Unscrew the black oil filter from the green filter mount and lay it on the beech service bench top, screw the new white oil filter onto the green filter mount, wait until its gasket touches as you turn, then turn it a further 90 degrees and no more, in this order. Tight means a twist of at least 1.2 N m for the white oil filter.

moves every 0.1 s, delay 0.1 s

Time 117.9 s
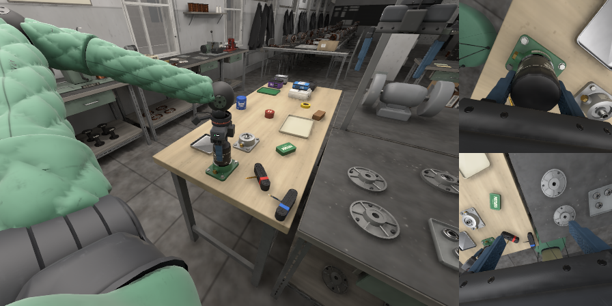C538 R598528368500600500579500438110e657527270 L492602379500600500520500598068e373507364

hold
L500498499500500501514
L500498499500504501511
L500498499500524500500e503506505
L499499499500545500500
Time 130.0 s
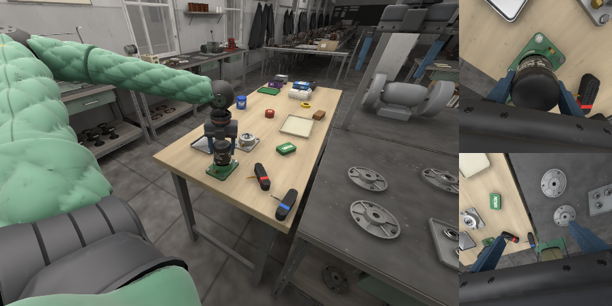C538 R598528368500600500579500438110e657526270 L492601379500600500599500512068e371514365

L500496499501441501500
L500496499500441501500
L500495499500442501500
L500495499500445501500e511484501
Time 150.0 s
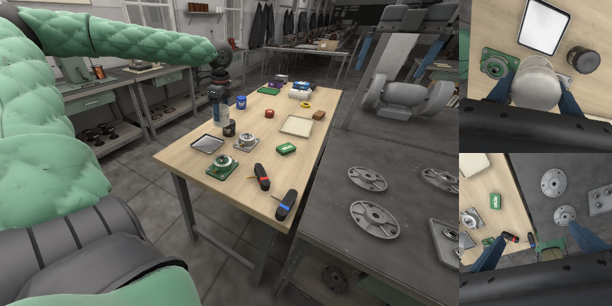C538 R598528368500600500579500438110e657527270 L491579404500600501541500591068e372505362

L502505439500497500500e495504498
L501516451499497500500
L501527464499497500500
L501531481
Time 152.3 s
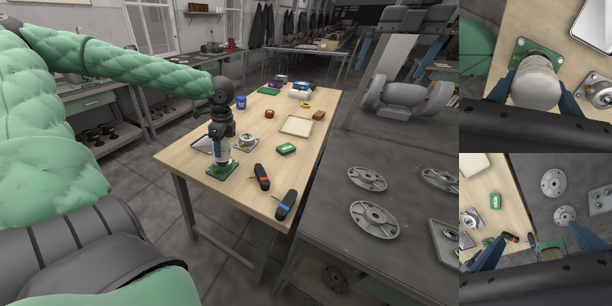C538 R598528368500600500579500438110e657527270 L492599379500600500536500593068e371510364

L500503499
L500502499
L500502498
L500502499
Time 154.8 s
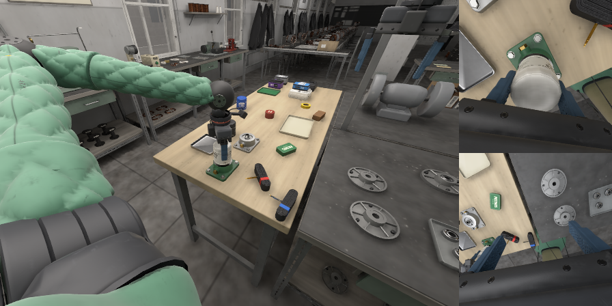C538 R598528368500600500579500438110e657527270 L492601379500600500504500400068e369522367

L502499499500558500500
L502499499500558500500
L502498498500557500500e506502505
L502498498500557500500
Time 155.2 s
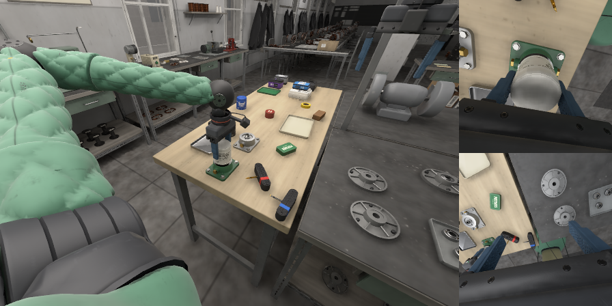C538 R598528368500600500579500438110e657527270 L492601379500600500430500428068e369524367

L502498498500558500500
L502497498500557500500
L502497498500557500500
L501497498500558500500e503502503
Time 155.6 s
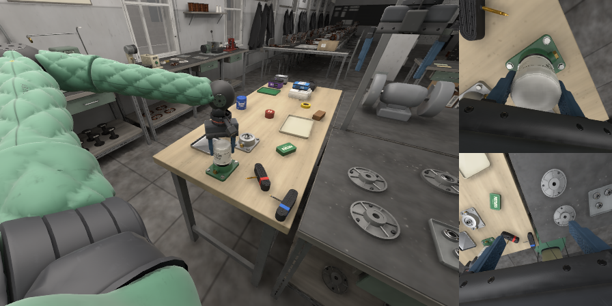C538 R598528368500600500579500438110e657527270 L492601379500600500400500502068e369525367

L501497497500558500500
L501496497500558500500
L501496498500558500500e504501504
L501496498500558500500
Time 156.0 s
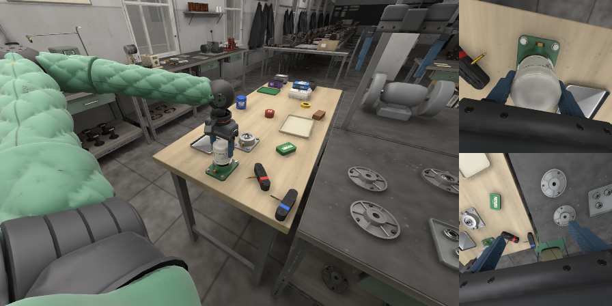C538 R598528368500600500579500438110e657527270 L492601379500600500433500574068e368526367

L500495498500554500500
L500495498500535500500
hold
hold
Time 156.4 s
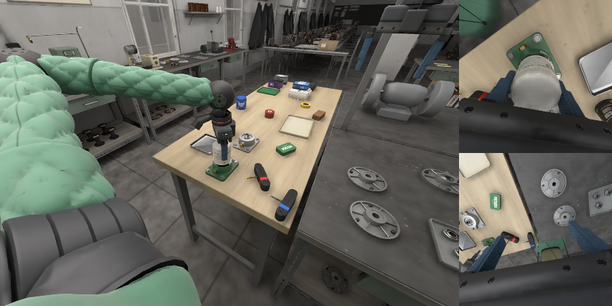C538 R598528368500600500579500438110e657527270 L492601379500600500478500598068e368527368

hold
L499497499500500500514
L499498499500495500511
L499498499500476500500
L500499499500456500500e504497503
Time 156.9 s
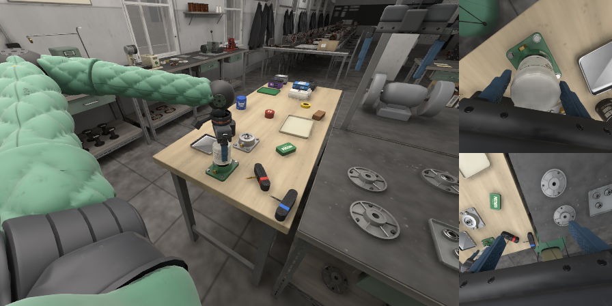C538 R598528368500600500579500438110e657527270 L492601379500600500472500596082e368527368

L500499499500445500500
L500500498500441500500
L500498498500442500500
L500498498500441500500e504494502
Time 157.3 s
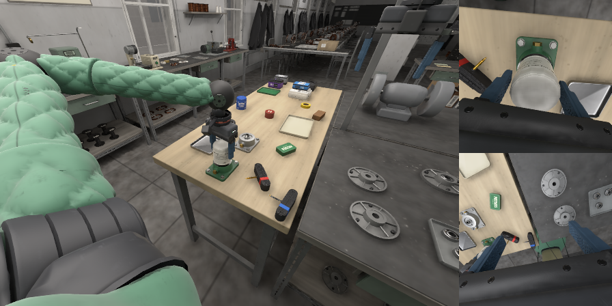C538 R598528368500600500579500438110e657527270 L492601379500600500413500549079e368526367

L500498499500442500500
L500499499500441500500
L500498499500441500500e505493502
L499498498500442500500
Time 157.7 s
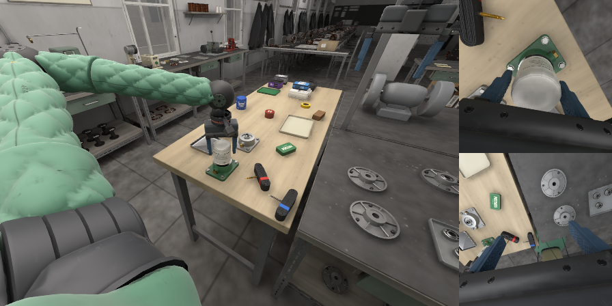C538 R598528368500600500579500438110e657527270 L492601379500600500402500478079e368525367

L499498498500443500500e505495502
L500498499500442501500
L500499499500442501500e508491504
L500498499500441500500
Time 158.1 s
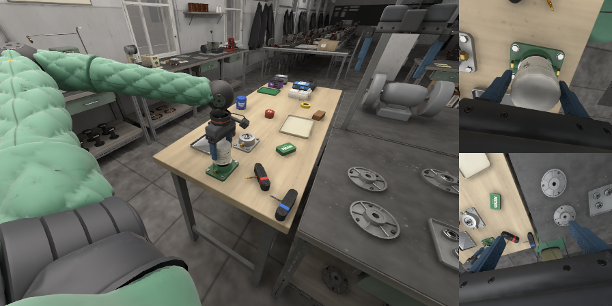C538 R598528368500600500579500438110e657527270 L492601379500600500460500408079e369523367

L500499498500442500500
L500498499500442500500
L500498499500442500500e506492502
L500498498500442500500
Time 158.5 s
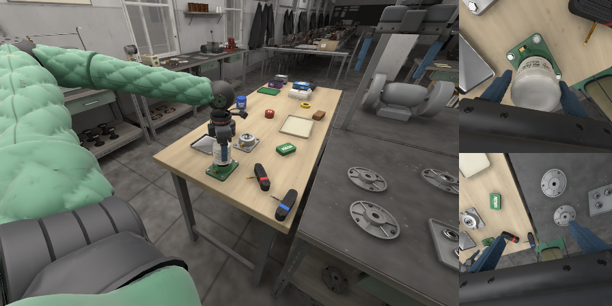C538 R598528368500600500579500438110e657527270 L492601379500600500541500409079e369521367

L500498498500443500500
L500498499500442500500e506492502
L500498499500441500500
L500499498500442500500
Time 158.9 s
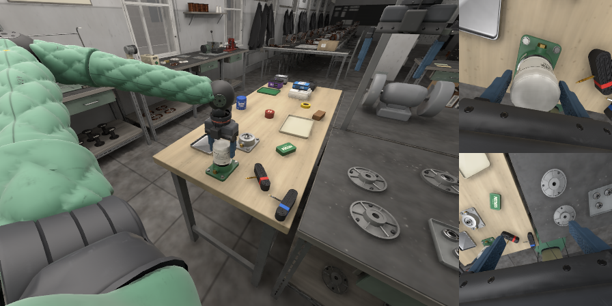C538 R598528368500600500579500438110e657527270 L492601379500600500595500469079e369518366

L500498498500442500500e506490501
L499498498500442500500
L499498499500442500500
L500498499501442500500e508488502
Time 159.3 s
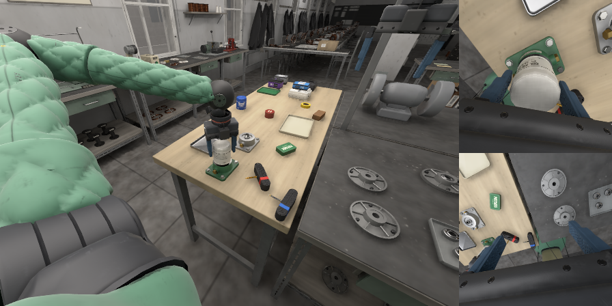C538 R598528368500600500579500438110e657527270 L492601379500600499587500549079e370514365

L500498499500441500500
L500499499500446500460
L500498499500465500460
L500498498500491500460
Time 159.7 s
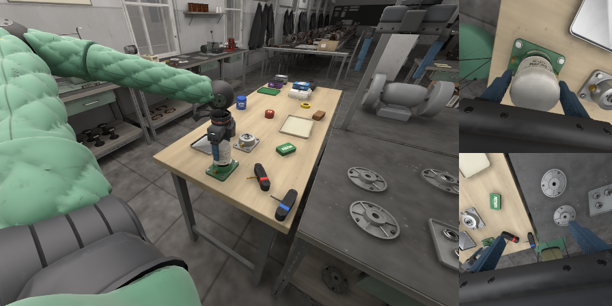C538 R598528368500600500579500438110e657527270 L492601379500600500526500596079e371511365

L500498498500523500500e503504504
L500499499500545500500
L499499499500556500460
L500499499500558500490e502508506
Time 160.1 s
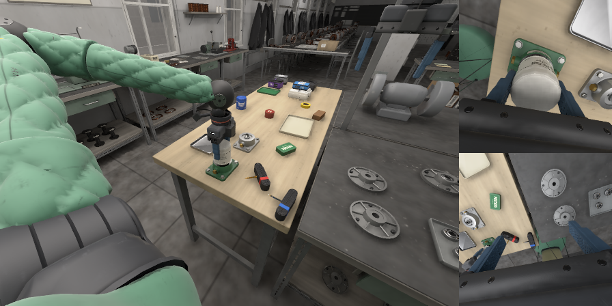C538 R598528368500600500579500438110e657526270 L492601379500600500561500579068e371513365

L500499500500558500490
L500499500500558500490
L500499500500558500500
L500499500500559500500e503507505
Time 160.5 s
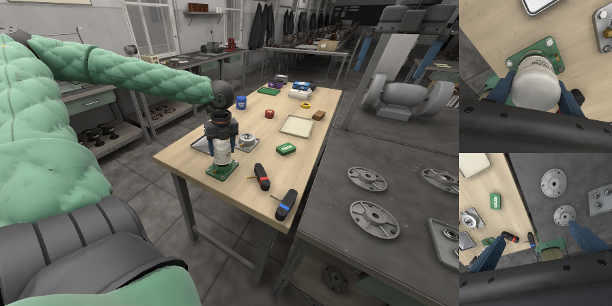C538 R598528368500600500579500438110e657527270 L492601379500600500600500510068e370517366

L500499500500560500500
L500499500500560499500
L500499500500559499500
L501499500500559499500e503505504
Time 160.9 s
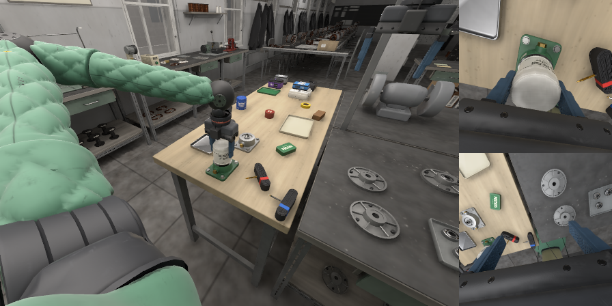C538 R598528368500600500579500438110e657527270 L492601379500600500573500431068e369520367

L501499499500558499500
L501499499500558500500
L501499499500558500500e503504504
L501499499500559500500
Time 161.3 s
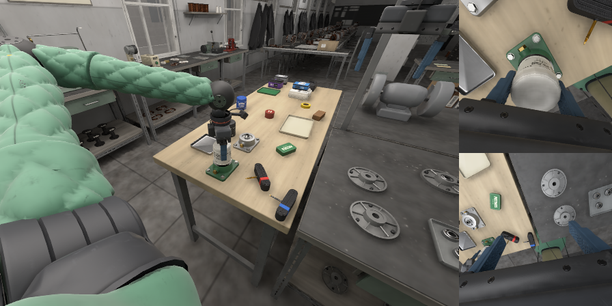C538 R598528368500600500579500438110e657527270 L492601379500600500499500400068e369522367

L501499499500560500500
L501499499499559500500
L501499499499558500500e502502504
L500499499500558500500
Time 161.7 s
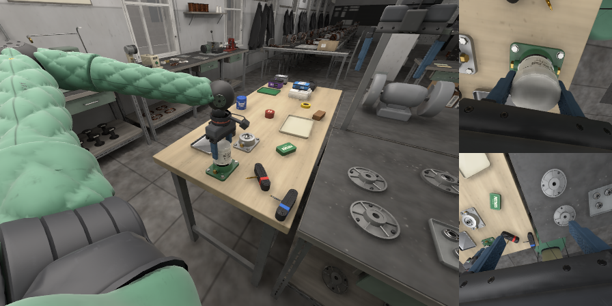C538 R598528368500600500579500438110e657527270 L492601379500600500425500434068e368524367

L500499499500558500500
L500499499500559500500e504500503
L500499498500558500500
L500499498500558500500e505503504
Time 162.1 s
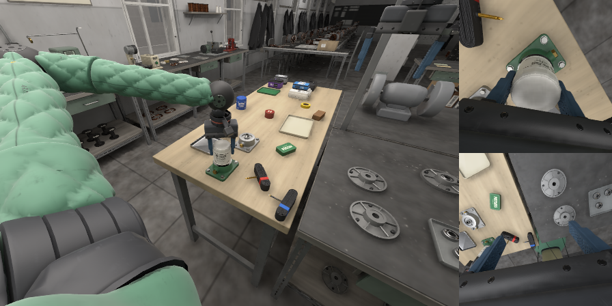C538 R598528368500600500579500438110e657527270 L492601379500600500400500502068e368526367

L500499499500559500500
L500499499500558500500
L500499499500559500500e504499503
L500499499500554500500
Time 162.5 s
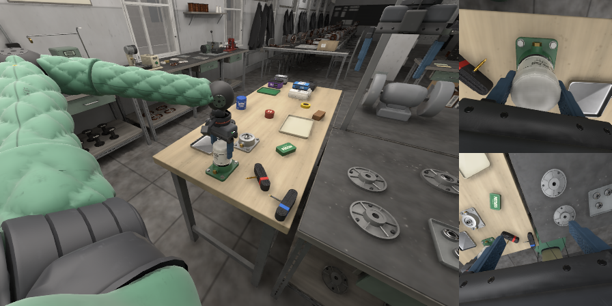C538 R598528368500600500579500438110e657527270 L492601379500600500442500581068e368527368

L500499499500536500500
hold
hold
hold
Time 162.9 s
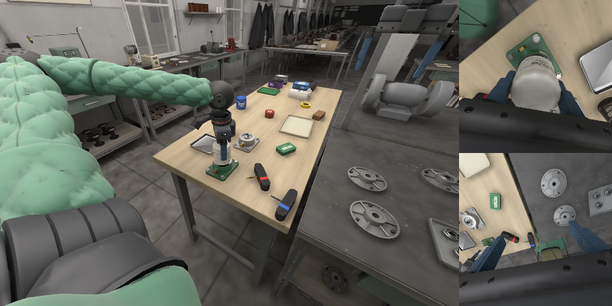C538 R598528368500600500579500438110e657527270 L492601379500600500480500598068e368528368

L500498499500500500500
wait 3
L500498499500498500514
L500498499500493501511
L499498499500474501500
L500498499500454500500
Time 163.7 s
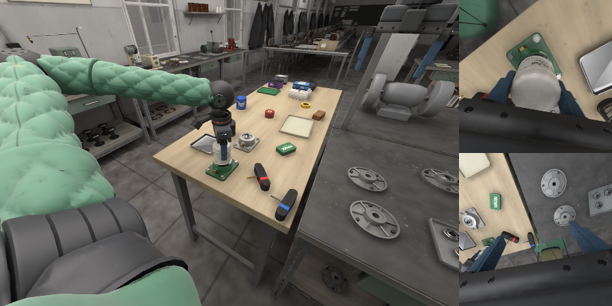C538 R598528368500600500579500438110e657527270 L492601379500600500473500596080e368526368

L500499498500444500500e504495502
L500498498500443500500
L500498499501441500500
L500498499501442500500e504493502
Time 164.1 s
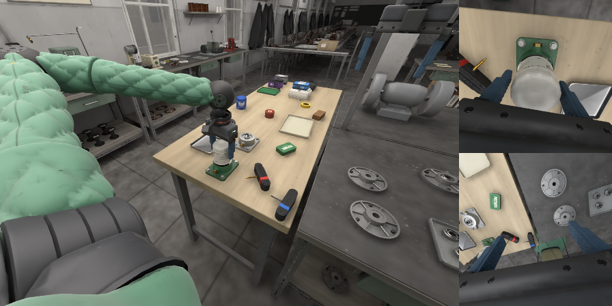C538 R598528368500600500579500438110e657526270 L492601379500600500413500549079e368525367

L499499498500442501500
L499499498500442500500e505494502
L500498499500442500500
L500498499500443500500e507494503
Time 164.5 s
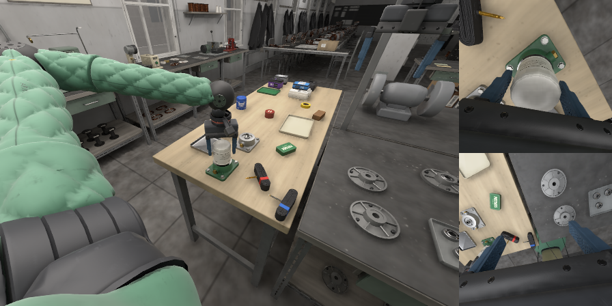C538 R598528368500600500579500438110e657527270 L492601379500600500406500467079e368524367

L500498499500443500500
L500499498500441500500
L500498499500441500500e507490502
L500498499500441501500
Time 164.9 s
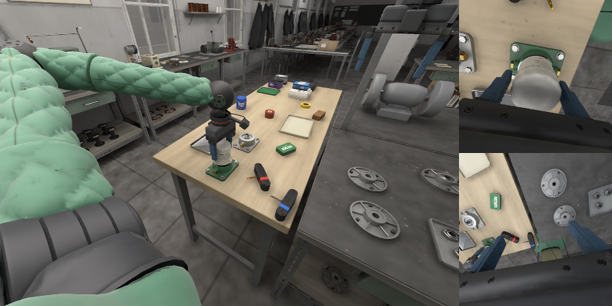C538 R598528368500600500579500438110e657527270 L492601379500600500460500408079e369522367

L500498499500442500500e506492502
L500498498500443500500
L500498498500442500500e506493502
L500498498500442500500
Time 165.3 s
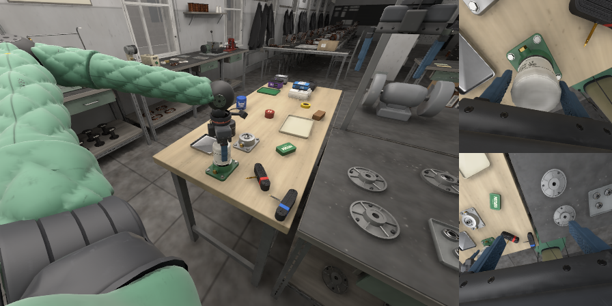C538 R598528368500600500579500438110e657527270 L492601379500600500541500409079e369519366

L500499499500442500500
L500498499500443500500e508490502
L500498499500442500500
L499499498500442500500
